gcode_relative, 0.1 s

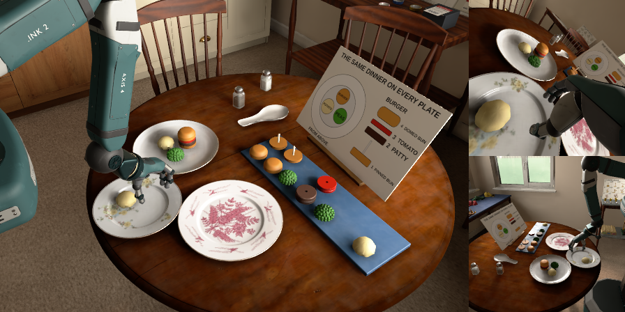R 396 108 58, 0 0 -100, 97 26 0, 62, tips 15 8 124, 23 85 125, 6 86 125. Base. Camera 147 -616 817, 43 62 -65, 82 -57 0

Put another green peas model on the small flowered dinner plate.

G91 G1 X18.6 Y-15.7 Z1.5 A0.0 B0.1 C-2.9 S62.3
